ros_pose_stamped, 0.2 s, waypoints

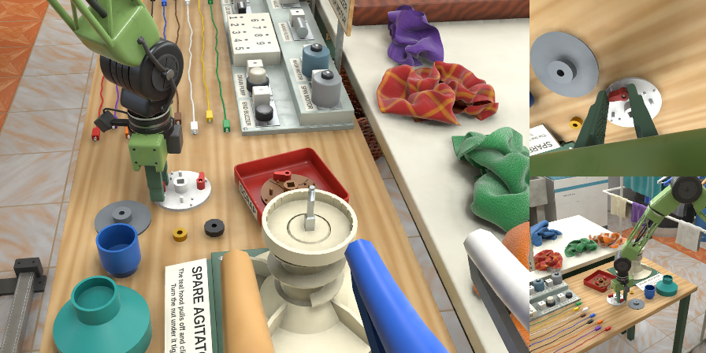R 802 206 10, 0 0 -100, 63 77 0, 30. Camera 480 -495 665, 47 61 -64, 79 -61 1
pose: {position: {x: 0.8018, y: 0.2063, z: 0.0102}, orientation: {x: 0.336, y: 0.942, z: -0.001, w: 0.001}}
gripper: {position: 0.0301}

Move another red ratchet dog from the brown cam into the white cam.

pose: {position: {x: 0.8018, y: 0.2063, z: 0.0101}, orientation: {x: 0.336, y: 0.942, z: -0.001, w: 0.001}}
gripper: {position: 0.0451}
